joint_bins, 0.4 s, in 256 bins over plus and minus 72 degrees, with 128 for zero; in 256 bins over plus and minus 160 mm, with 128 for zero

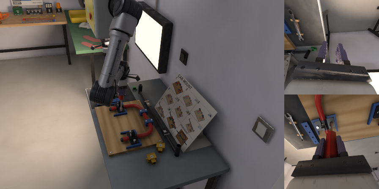R joints -29 26 -55 126 -10 -89 62, 52 -95 189, 0 0 -100, -6 -100 0, 29. L joints -29 69 -52 132 8 -60 58, 62 321 207, 0 0 -100, 26 96 -1, 28. Torso joints 705. Base. Camera -266 -1189 993, 31 75 -58, 94 -35 6

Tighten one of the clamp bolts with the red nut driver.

106 107 155 128 118 135 184 0 128 128 128 128 128 128 128 75 127 128 128 128
